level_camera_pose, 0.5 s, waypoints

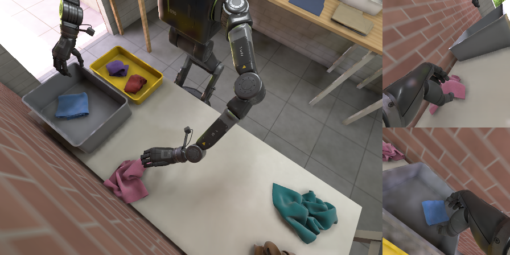R -479 679 593, -5 99 -9, -46 -10 -88, 60, tips 15 9 124, 21 84 125, 4 84 125, -13 85 122, -28 86 109. L -119 802 223, -48 88 -1, 88 48 4, 35, tips 15 -23 125, 21 -72 125, 4 -73 125, -13 -74 122, -27 -76 109. Base. Camera 892, 6 90 42, 100 -7 0
R380670398495599491454490412060t500500500i500500500m500500500r500500500l500500500 L470700306452588499588548504035t500500500i500500500m500500500r500500500l500500500 B500500500

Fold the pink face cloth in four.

L464716302452588499588548503037t500502500m500499500
